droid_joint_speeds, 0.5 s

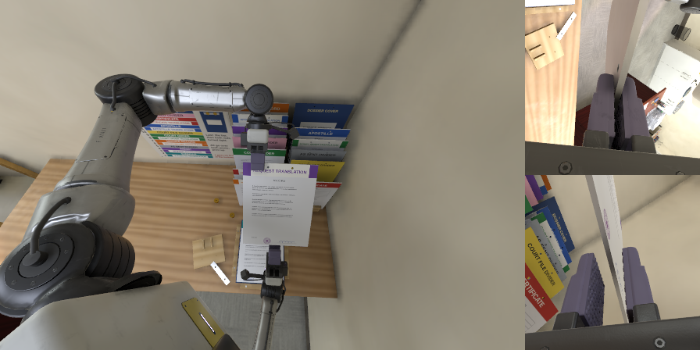R joints -23 -7 -26 88 -25 65 -78, 276 48 309, 55 45 71, -55 -45 71, 20. L joints 82 59 -86 110 130 -89 -1, 394 228 513, -55 -45 -71, -55 -45 71, 4. Torso joints 598. Base. Head 42 62. Camera 208 43 948, 35 31 -88, 67 -74 0

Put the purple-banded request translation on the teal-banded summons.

[0.04, -0.04, -0.03, 0.07, -0.03, -0.12, 0.02, 0.79, 0.00, 0.00, 0.00, 0.00, 0.00, 0.00, 0.00, 0.99, 0.000, 0.000, 0.000, 0.000, 0.00, 0.00]
